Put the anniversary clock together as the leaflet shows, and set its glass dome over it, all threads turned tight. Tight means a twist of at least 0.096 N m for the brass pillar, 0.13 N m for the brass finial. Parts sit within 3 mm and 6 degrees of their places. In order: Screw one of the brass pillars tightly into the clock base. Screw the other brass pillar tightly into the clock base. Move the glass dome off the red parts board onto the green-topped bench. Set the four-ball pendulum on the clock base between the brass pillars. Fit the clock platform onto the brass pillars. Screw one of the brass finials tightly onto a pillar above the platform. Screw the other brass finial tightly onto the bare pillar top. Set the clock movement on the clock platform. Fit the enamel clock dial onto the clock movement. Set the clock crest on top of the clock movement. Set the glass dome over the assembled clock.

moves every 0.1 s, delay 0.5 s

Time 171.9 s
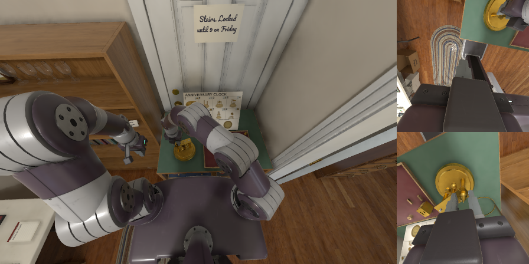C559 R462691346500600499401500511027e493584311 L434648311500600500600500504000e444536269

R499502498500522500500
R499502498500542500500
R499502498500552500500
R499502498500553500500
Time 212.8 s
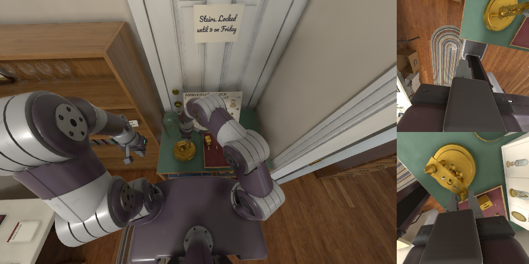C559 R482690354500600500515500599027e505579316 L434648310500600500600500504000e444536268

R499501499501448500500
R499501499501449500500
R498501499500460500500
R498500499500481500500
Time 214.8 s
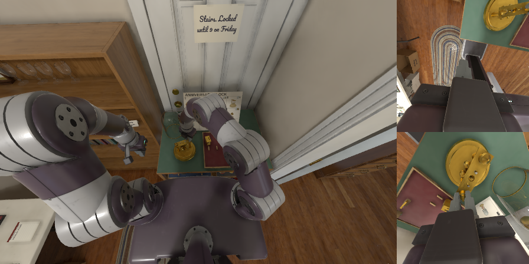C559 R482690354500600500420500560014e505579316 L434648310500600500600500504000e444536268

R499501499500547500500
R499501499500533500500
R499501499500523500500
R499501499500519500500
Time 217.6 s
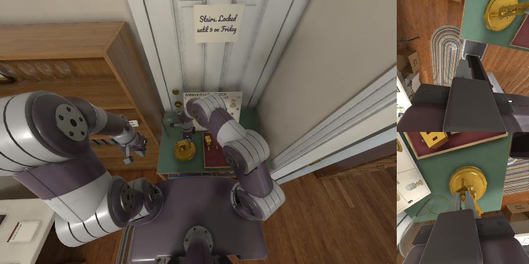C559 R482690354500600499491499400014e505580316 L434648310500600500600500504000e444536268

R499501499500500500513
hold
hold
hold
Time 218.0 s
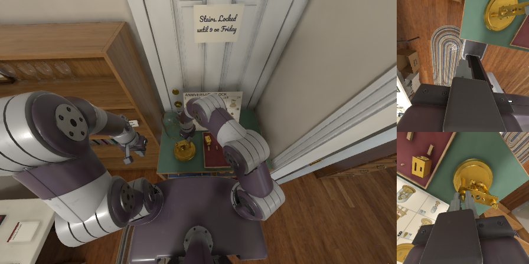C559 R482690354500600500436500423014e505580316 L434648310500600500600500504000e444536268

R498500499500496499500
R499500499500477499500
R499501499500457500500
R499501499500447500500
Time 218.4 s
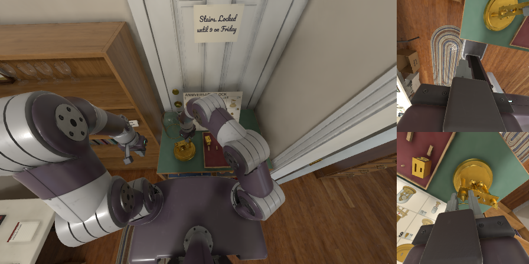C559 R482690354500600500436500423026e505580316 L434648310500600500600500504000e444536268

R498501499500444500500
R498501499500444500500
R498501499500444500500
R499500498500444500500
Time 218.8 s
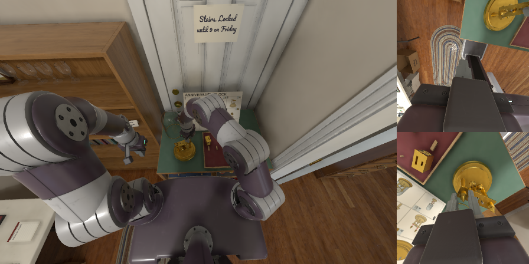C559 R482690354500600500455500411026e505580316 L434648310500600500600500504000e444536268

R499500498500444499500
R499501499500444499500
R499501499500445500500
R499501499500445500500
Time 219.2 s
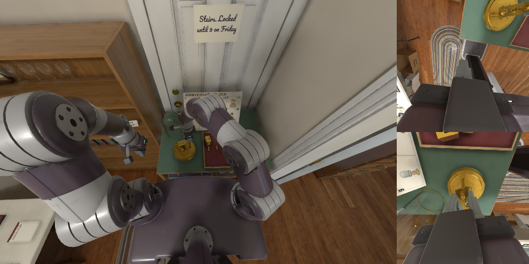C559 R482690354500600500535500406027e505580316 L434648310500600500600500504000e444536268

R499501499500444499500
R498500499500444499500
R498500499500444500500
R498501499500445500500
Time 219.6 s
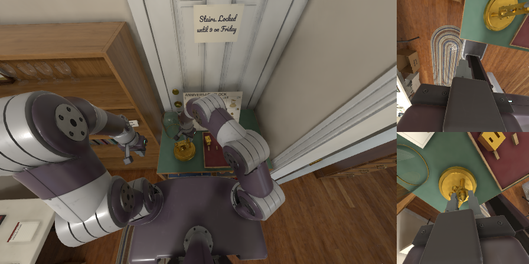C559 R482690354500600500593500463027e505579316 L434648310500600500600500504000e444536268

R499501499500445499500
R499501499500444499500
R499501499500444499500
R499500499500445500500
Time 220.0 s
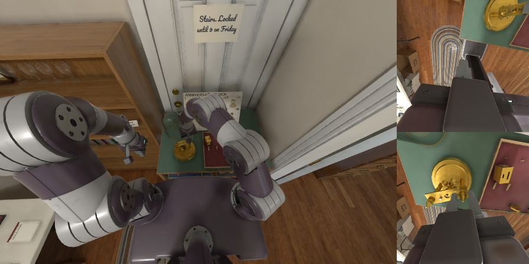C559 R482690354499600500585500553027e505579316 L434648310500600500600500504000e444536268

R498500499500444500500
R498501499500444500500
R499501499500444500500
R499501499501444500500
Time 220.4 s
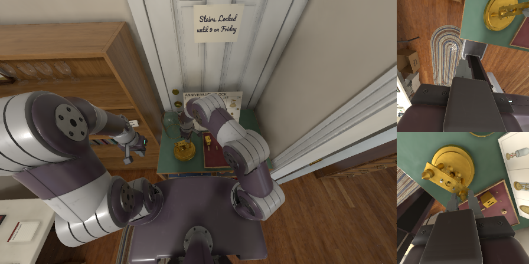C559 R482690354500600500519500598027e505580316 L434648310500600500600500504000e444536268

R499501499501444500500
R499500499500445499500
R499500499500449499500
R498501499500467500500
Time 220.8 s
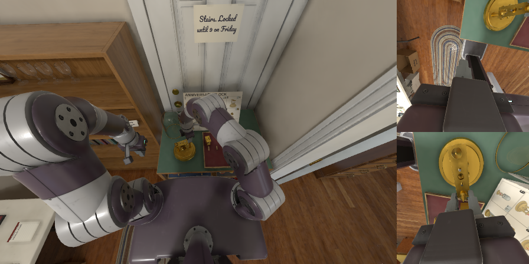C559 R482690354500600499449500586027e505580316 L434648310500600500600500504000e444536268

hold
hold
R499500499500500500481
hold
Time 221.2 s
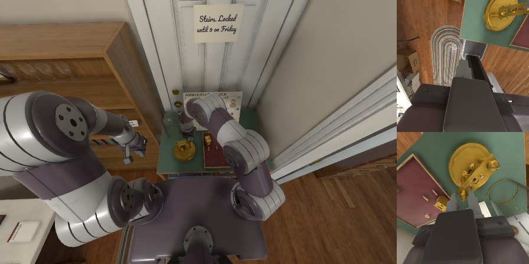C559 R482690354500600500401500512026e505579316 L434648310500600500600500504000e444536268

hold
hold
R499501499500504500500
R499501499500524500500
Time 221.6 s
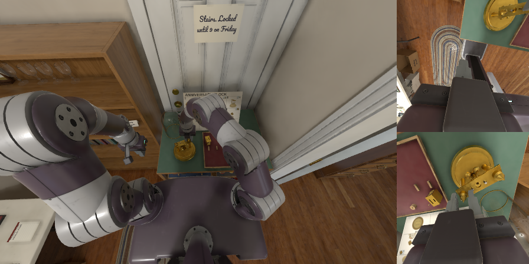C559 R482690354500600500400500501016e505580316 L434648310500600500600500504000e444536268

R499501499500544500500
R499501499500554500500
R499501499500555500500
R499501499500556500500
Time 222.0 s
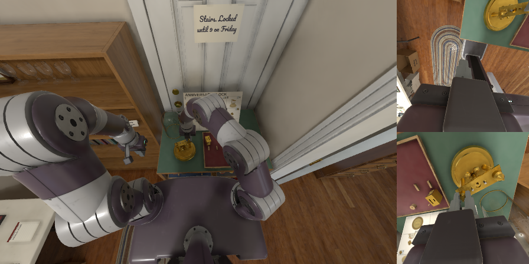C559 R482690354500600500400500503014e505579316 L434648310500600500600500504000e444536268

R499501499500556500500
R499501499500556500500
R499501499500555500500
R499501499500556500500
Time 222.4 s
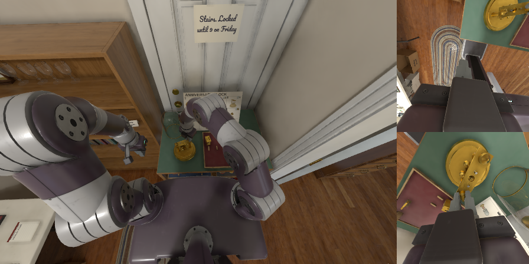C559 R482690354499600500421500561014e505579317 L434648310500600500600500504000e444536268

R499501499500556500500
R499501499500556500500
R499501499500556500500
R499501499500556500500
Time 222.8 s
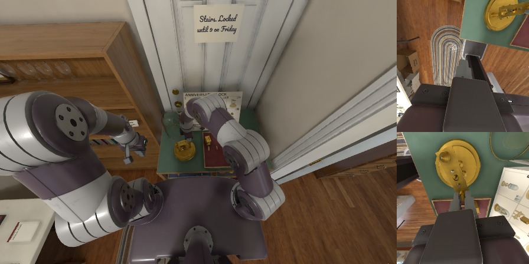C559 R482690354499600500492500600014e505579316 L434648310500600500600500504000e444536268

R499501499500555500500
R499501499500555500500
R499501499500556500500
R499501499500556500500
